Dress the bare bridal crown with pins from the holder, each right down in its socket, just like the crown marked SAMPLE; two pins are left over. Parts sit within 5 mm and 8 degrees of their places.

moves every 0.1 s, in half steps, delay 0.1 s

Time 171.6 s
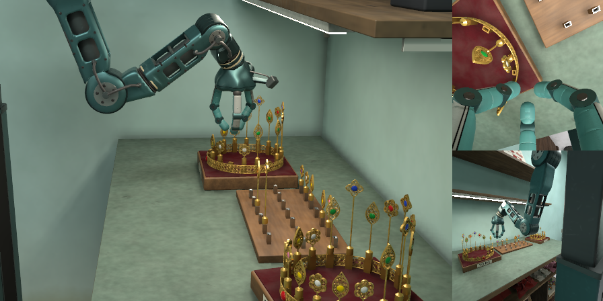C516 R507593614498600508419503442020t500481652i516509652m484509653e437568594

R566502411494524499500
R566508411494524499500
R568512410494524499500
R565514410496526498500
R564518411496526498500
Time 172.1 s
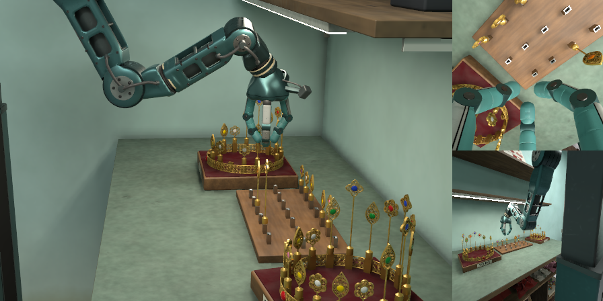C516 R525595589500600505408502461020t500481652i516509652m484509653e449563587

R562522412494524499500
R561524410496522501500
R556524413496520501500
R550524419496518501500
R542522432497516499500
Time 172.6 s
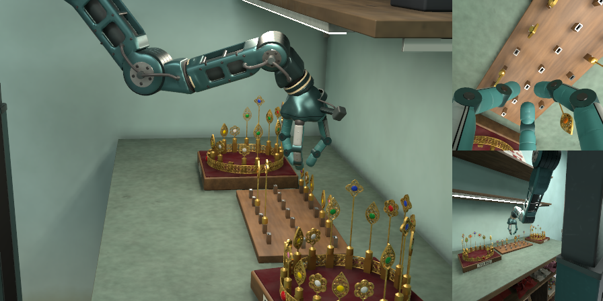C516 R542600565500600502402500482020t500481652i516509652m484509653e462554578

R534518447497512499500
R523512466497508499500
R509504485
hold
hold
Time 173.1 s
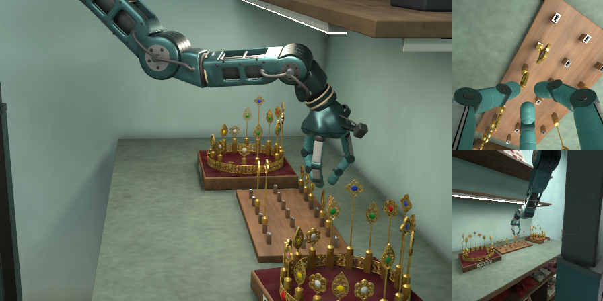C516 R549604552499600500400499492020t500481652i516509652m484509653e470546572

hold
hold
R502524503
R502546506t500502500i498499500m503498500
R501548504t500504500i496498500m505497500
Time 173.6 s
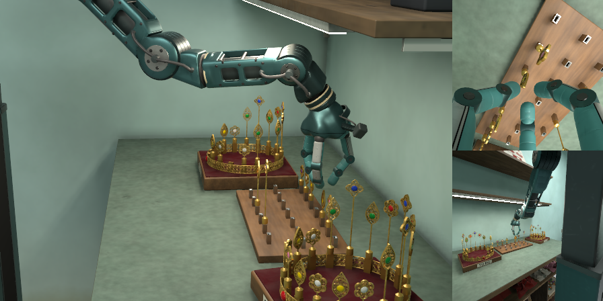C516 R549608553499600500400499491020t500481652i516509652m484509653e470546572

R501536502501500497500t500504500
R500520500t500504500i496498500m505497499
R497508499t500504500i496498500m505497499
Rt500504500i496498500m505497500
R500500500t500504500i496498500
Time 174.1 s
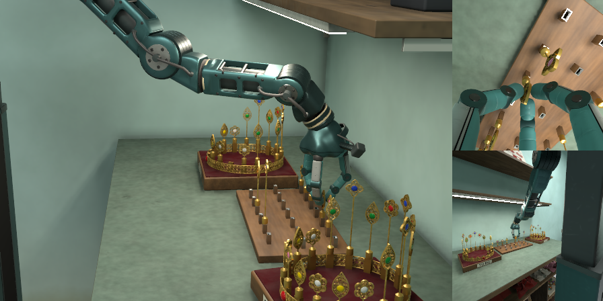C516 R549614553500600500400500491009t500486652i511506652m490506652e470546572

Rt500499500i495497500m502499500
Rt500499500i495497500m500500499
Rt500502499i498499499m503499499
R500496500t500508497i493496495m509495495
R500482500t500513494i488493490m515491491
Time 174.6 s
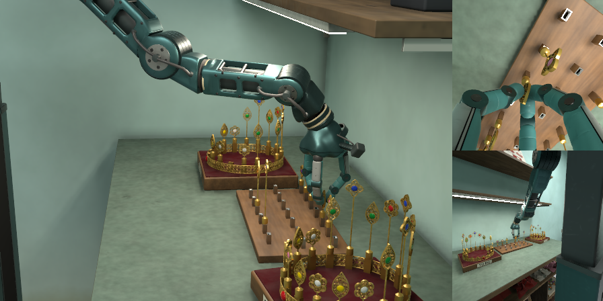C516 R549614553500600500400500491004t500486653i507504653m492505653e470546572

R498464501500498500500t500514493i484491488m517490488
R490454511500492500500i485491489
R479452523499486498500m516491489
R467458541499478498500
R457464555499472498500
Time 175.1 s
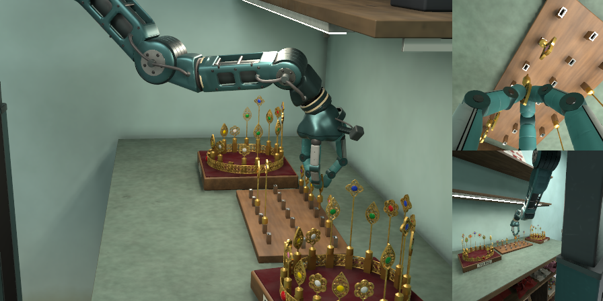C516 R547605555501600500401501486000t500489652i506504651m494503652e466549573

R446472567499468498500
R439478575502464499500
R435484583503462501500
R433488587503460501500
R435494590501460502500
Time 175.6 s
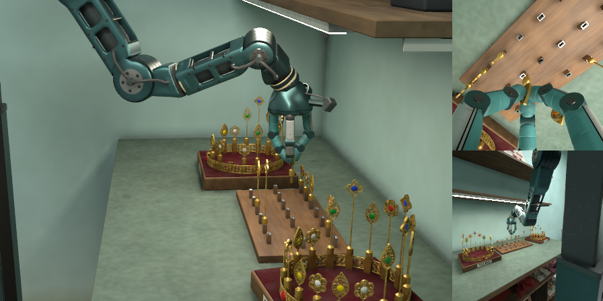C516 R533598573504600500410503457000t500489652i506504651m494503652e454560581

R436498592501462502500
R437502594503462501500
R438504595503460501500
R444506594501462502500
R450508592501464502500
